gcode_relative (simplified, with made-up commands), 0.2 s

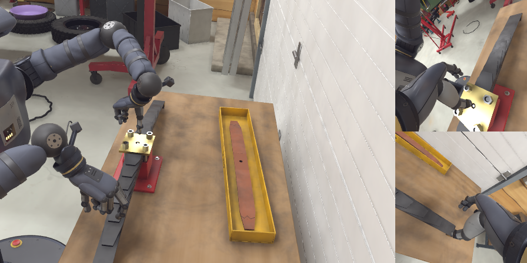R 493 -287 200, 0 0 -100, 100 0 0, 61, tips 15 9 125, 24 85 126, 6 85 126, -10 40 66, -22 39 60. L 453 147 173, 0 0 -100, 80 -60 0, 70, tips 15 -4 125, 24 -90 126, 6 -90 126, -10 -40 65, -21 -38 58. Base. Camera 731 -982 892, -4 85 -53, 99 10 8

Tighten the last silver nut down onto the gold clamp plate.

T2 G91 G1 X-0.3 Y9.1 Z36.3 A0.0 B0.0 C13.2 S72.4
